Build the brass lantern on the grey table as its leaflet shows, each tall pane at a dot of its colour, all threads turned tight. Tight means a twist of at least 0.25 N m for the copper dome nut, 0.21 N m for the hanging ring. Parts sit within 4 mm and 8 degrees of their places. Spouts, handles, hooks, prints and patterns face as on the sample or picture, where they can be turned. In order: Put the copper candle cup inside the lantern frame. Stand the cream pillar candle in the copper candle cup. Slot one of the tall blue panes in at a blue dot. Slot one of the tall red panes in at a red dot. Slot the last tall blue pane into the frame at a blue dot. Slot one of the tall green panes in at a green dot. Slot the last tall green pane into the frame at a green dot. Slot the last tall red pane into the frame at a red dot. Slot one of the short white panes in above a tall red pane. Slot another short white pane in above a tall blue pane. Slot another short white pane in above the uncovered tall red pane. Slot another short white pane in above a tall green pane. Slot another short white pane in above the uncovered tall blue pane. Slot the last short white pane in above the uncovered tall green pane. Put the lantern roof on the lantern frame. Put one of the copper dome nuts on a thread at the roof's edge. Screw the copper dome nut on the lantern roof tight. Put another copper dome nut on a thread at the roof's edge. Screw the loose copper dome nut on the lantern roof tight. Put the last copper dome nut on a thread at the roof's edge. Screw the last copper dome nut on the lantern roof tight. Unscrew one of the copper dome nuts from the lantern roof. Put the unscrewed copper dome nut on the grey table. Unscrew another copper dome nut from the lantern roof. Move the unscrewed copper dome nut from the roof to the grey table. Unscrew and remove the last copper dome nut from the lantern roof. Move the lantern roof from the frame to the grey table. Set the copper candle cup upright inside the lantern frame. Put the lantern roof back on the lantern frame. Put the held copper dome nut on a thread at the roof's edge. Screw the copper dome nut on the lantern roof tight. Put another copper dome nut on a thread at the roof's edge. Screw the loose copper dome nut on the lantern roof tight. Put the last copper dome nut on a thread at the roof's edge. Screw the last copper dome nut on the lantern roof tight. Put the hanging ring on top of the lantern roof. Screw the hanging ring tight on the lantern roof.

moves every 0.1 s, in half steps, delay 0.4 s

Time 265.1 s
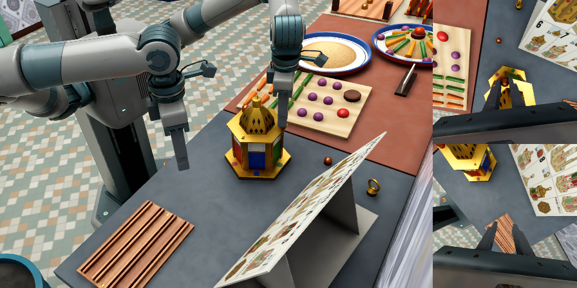C542 R469640396500600500524500403042e385581398 L533662452500600500470500405022e529594537

hold
hold
hold
L500500500500458500510e491488496
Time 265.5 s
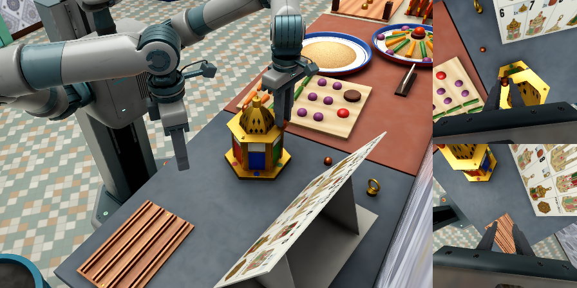C542 R469640396500600500524500403042e385581398 L533662452500600500427500432022e532598537

L500500500500414500505
L500498500500378500500
L499496502499366498500
L497496503499364498500
L499498502499364498500
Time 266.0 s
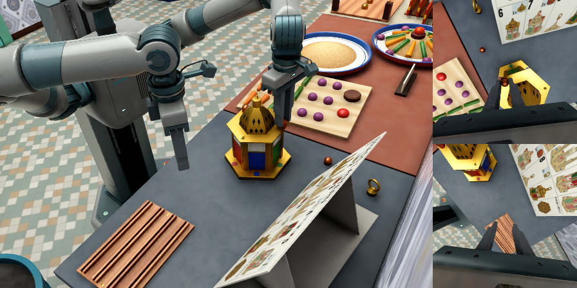C542 R469640396500600500524500403042e385581398 L533662452500600500429500429024e532598537

L499498502500362500500e473466493
L499498502500376500500
L499498502500450500500
L499498502500534500489
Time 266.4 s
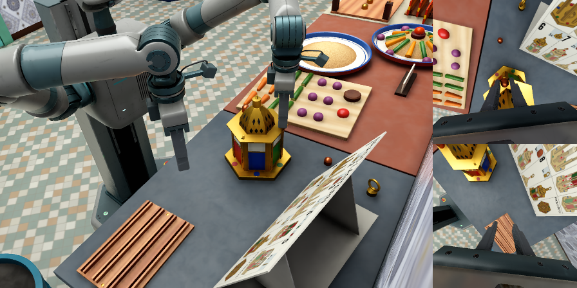C542 R469640396500600500524500403042e385581398 L533662452500600500503500400027e528592537

L501500502500600500500
L501500502500628500500
L501500502500636500500
L501500502500638500493e524538497
